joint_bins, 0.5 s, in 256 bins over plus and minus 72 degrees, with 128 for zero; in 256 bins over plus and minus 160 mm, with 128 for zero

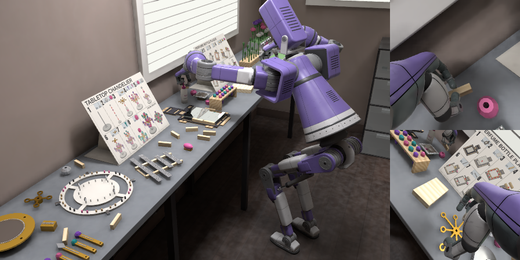R joints 114 74 -53 120 98 -76 1, 471 -229 153, 0 0 -100, 70 71 0, 39, tips 15 10 116, 15 84 117, 6 43 74, -10 40 66. L joints 136 44 -102 78 72 -60 57, 698 251 58, -1 -9 -100, -97 -24 4, 2, tips 18 -34 107, 19 -57 108, 7 -44 64, -10 -42 58. Torso joints 252. Base. Camera -990 1535 827, 70 -56 -45, -64 -77 -3

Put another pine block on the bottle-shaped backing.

128 128 128 128 128 128 128 104 128 128 128 128 128 128 128 128 128 128 128 128 139 146 131 161 148 121 92 0 128 128 128 128 128 128 128 128 128 128 128 128 128 128 128 128
